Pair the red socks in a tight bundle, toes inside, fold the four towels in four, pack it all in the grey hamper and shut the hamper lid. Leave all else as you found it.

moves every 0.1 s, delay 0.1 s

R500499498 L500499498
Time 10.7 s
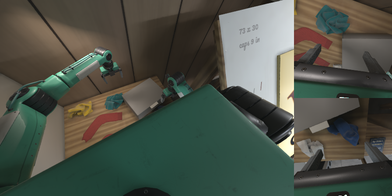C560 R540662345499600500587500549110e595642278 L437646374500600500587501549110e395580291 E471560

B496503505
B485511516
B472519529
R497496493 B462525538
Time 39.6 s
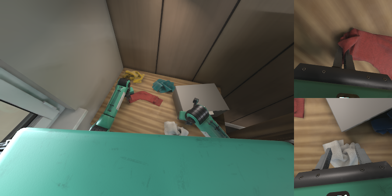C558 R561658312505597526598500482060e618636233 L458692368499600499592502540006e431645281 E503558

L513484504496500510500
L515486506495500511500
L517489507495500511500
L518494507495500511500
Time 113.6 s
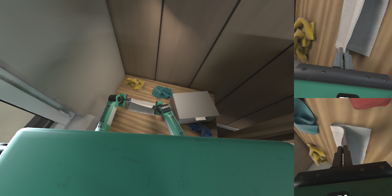C558 R515704356472581552485549414004e564653240 L456705369533584543485550415003e424651254 E503558

R497517487506500499500 L497517487506501499500e498501484
R497516489505501499500 L497516490505501499500
R497515491504502499500 L497515491504501499500
R498514491503502499500 L498514492503502499500
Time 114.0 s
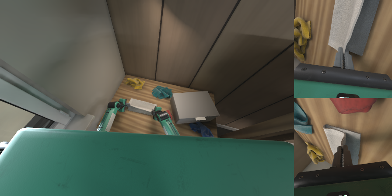C558 R513711350473576559485557419004e563653233 L455713364534580550485557419003e423652247 E503558

R499514493503502500500 L498514493503502500500
R499513495503502500500 L499513496504501500500
R500509496 L500508497
R500503498501500500500
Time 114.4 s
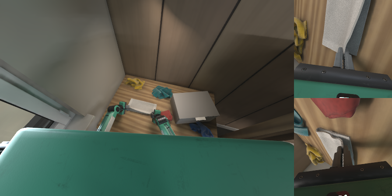C558 R513717348475574563483561422004e559652229 L454719362536577553483561423003e421651245 E503558

hold
hold
hold
hold
R501498499 L501499499500501500500
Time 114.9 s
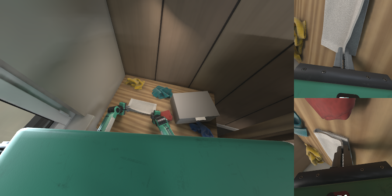C558 R513718347475573563483561423004e559652229 L454720362536577553483562423003e421651244 E503558

hold
L501498499
hold
hold
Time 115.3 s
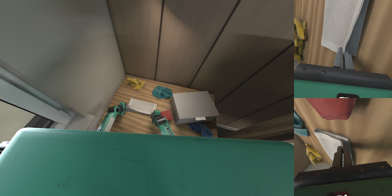C558 R513718347475573563483561423004e559652229 L454719362536577553483561423003e421651244 E503558

hold
L500499498
R501499499500500500507 L500499497500500500507
L500499497
L500499498
hold
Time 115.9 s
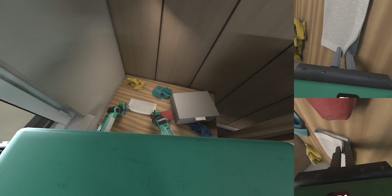C558 R513718347475573563483561423011e559652229 L454719361536577553483561423010e421651244 E503558

R500499499501500500507 L500499499500500500507
L500498498
R501497497 L499496497
R502492493 L496492492
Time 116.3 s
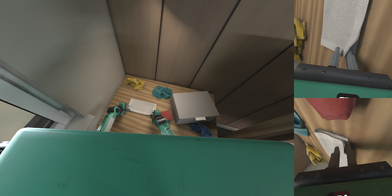C558 R513718347475573564483562423018e559652228 L454719361536577553483561423017e420651244 E503558

R504488488 L494487488e497500486
R505485485 L493484486
R506484483499500499505e508498485 L495483488500499500505
R506485485498498498500 L497486493496494499500
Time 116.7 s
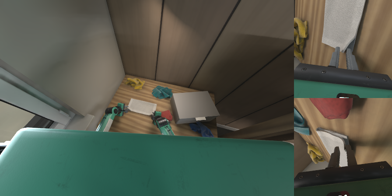C558 R514714343476573564483562423018e560652223 L452715357536577553483561423017e419651239 E503558

R506488488497496496503 L499488499492489498500
R507489489496495495500 L501490502490487498500
R507489489496495494503 L500489503490486499504
R508489489496495494500 L501489503490486499500
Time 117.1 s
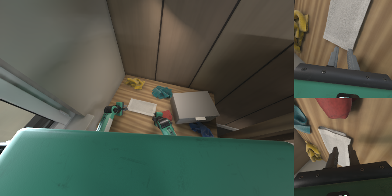C558 R516708338477577560490559420026e565651220 L450710356531581550495554416022e424652237 E503558

R508489488495494494503 L501489504490486499500e526503512
R508489489495494495500 L501490504490486499500e526502514
R509490490496495495500 L501490505490486499504
R510490489496495494500 L501491506490486498500
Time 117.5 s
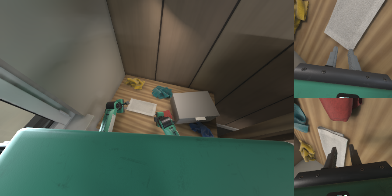C558 R520704334479582553502554416032e570651220 L451706358523587543513541410026e434653242 E503558

R510490488495495494505 L501492506489486498500
R510491488495495494500 L502493506489486499500
R510491488496494494503 L502493506490486499504
R511492488496494494500e516499503 L501496505490486498500
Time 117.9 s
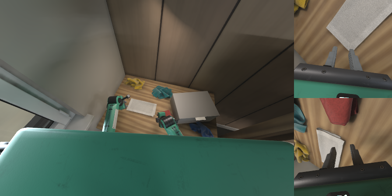C558 R524700329482587546512548413037e574651220 L451702361518592534532527409030e441652249 E503558

R511493487496495495503 L501497505490486498500
R512493487496494495500 L501498506491485499500
R512493485496492495503 L501499506492484500500
R514494485496490494500 L502499505494484501500e519494516
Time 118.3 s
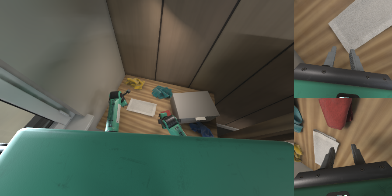C558 R528697324486591540523542412043e580650220 L451701363514596524551514415034e447651257 E503558

R515494484496490494503 L502500505494484501503
R516494484496490495500 L502501505494483501500
R517494483496490495503 L501502506494483501500e507496516
R517495483495490495500 L502503505494484501500e504496516
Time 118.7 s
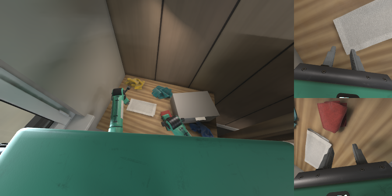C558 R534695318488594533538535415049e589648220 L452702366508598518570507429037e454649264 E503558

R518495483496490494503 L501503506495484501500e500496516
R518495482496490494500 L502504506495483500500e502495517
R519495481496490495500 L501505506494483500503e500495518
R520496480496490495500 L502506506494484500500e501494519
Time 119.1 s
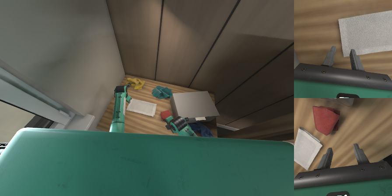C558 R542693311491596526553527419055e598644219 L453704368503599511585503447037e455647270 E503558

R521496481496490495505 L502507507494484501500e499493519
R521496480496490494500 L503508507494484501500e500492520
R520497481496491495500 L502508506495485501500e498493519
R513498487497494497500 L501504503497490500500e498496512
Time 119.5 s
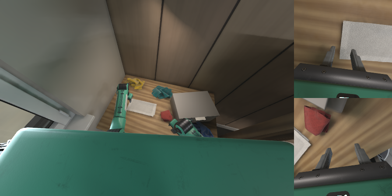C558 R551691303495598520566518427060e609639218 L454707371500600503595501468040e455645278 E503558

hold
hold
hold
hold
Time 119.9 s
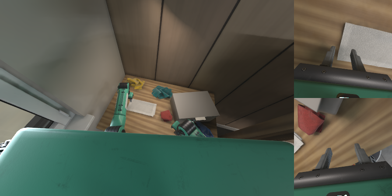C558 R554691300497599517570514430060e612637217 L454708372500600500597500477040e454644280 E503558

hold
L499500499
R498500499
L498500499
hold
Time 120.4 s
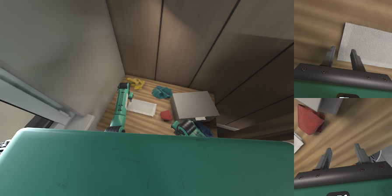C558 R554691300497599517570514430060e612637217 L454708372500600500597500477040e454644280 E503558

hold
hold
L500509499499500496500
L501518498498500493500
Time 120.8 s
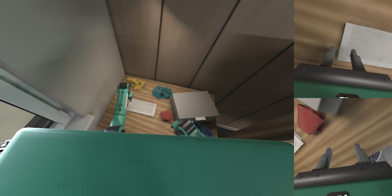C558 R554691300497599517570514430060e612637217 L454709372500600500597500477040e454644280 E503558

L500522498498500491500
L500519499499501491500
L499516499499500494500
L499514499
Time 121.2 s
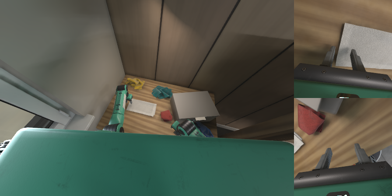C558 R554691300497599517570514430060e612637217 L455717372513599497596487476040e452643283 E503558

R500499499 L500512499
L500510499
L500508499
L499507499
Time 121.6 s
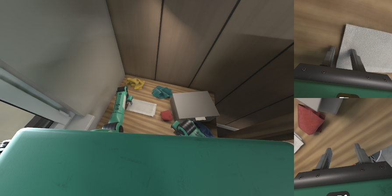C558 R554691300497599517570514430060e612637217 L454723372513599496596486477040e451642285 E503558

hold
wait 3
L500501499
L501501499500500500493
L502501499
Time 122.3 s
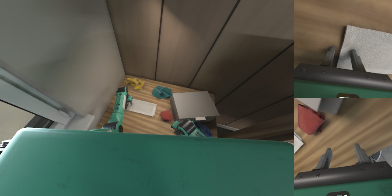C558 R554691301497599517570514430060e612637217 L454724372513599497596486477040e450642285 E503558

L503501498500501500491
L503501498
L503501498500500500490
L503501498500500500490
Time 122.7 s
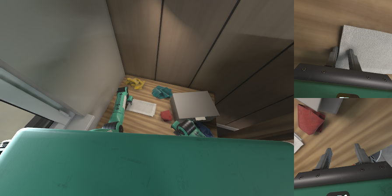C558 R554691301497599517570514430060e612637217 L455724372513599496596486476027e451642285 E503558

L503502497500500500495
L504502497
L504502497500500500493
L504502497500500500493
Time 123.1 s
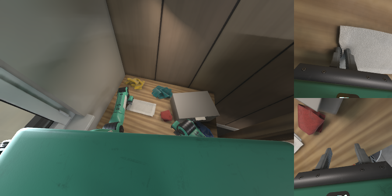C558 R554691301497599517570514430060e612637218 L457724372513599497596486476013e451642285 E503558

hold
hold
L501502498
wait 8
Le494500501
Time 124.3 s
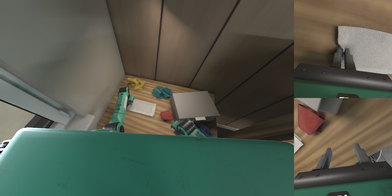C558 R554691301497599517570514430060e612637218 L458724372513599497596486476008e452642285 E503558

Le483502501
Le473502501
L500502498e470502502
Le470500504
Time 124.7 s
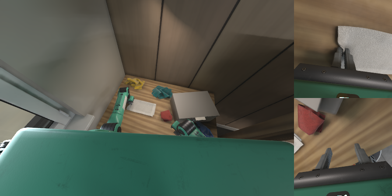C558 R554691301497599517570514430060e612637218 L458724372513599497596487476008e446643285 E503558

L500502498500500499500e470498506
Le470496507
L501502498e471495509
Le472493510
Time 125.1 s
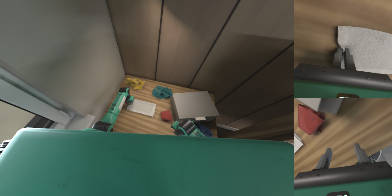C558 R554691301497599517570514430060e612637218 L458724372513599497596487476008e434643286 E503558

Le473492511
Le475490513
Le476489514
Le478487515
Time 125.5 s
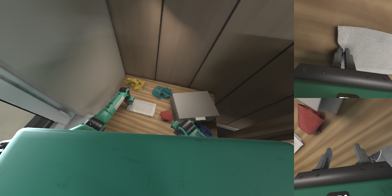C558 R554691301497599517570514430060e612637218 L458724372513599497596487476008e423639290 E503558

L501500497e480487514
L502491497500500502500e485490509
L503482497500500504500
L505476497501500505500
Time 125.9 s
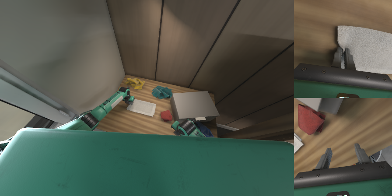C558 R554691301497599517570514430060e612637217 L458723371512599497596488477008e414635294 E503558

L506475496501500505500
L509476496501500505500
L512477496501500505500
L515479496501500505500
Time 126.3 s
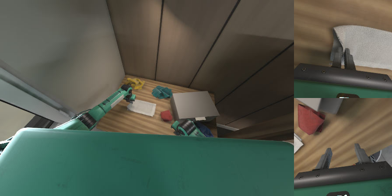C558 R554691300497599517570514430060e612637217 L461713370505600499597495477008e411634294 E503558

L517480495501501505500
L519482494502501505500
L520485494502500505500
L521487493501499505500
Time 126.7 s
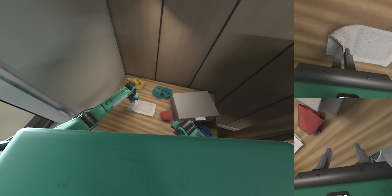C558 R554691300497599517570514430060e612637217 L468705369497600501597503476008e414634295 E503558

L522488494501500505500
L523490494501500505500
L523491493501500505500
L524493493501500505500
